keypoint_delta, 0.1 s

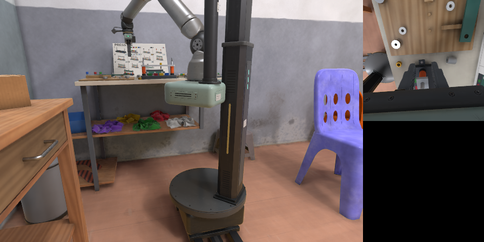R -344 -84 1405, 0 100 0, -23 0 97, 31. Base. Camera 876, 0 26 97, 100 1 0

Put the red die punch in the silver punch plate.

R452509491498500501498500501 B500500500
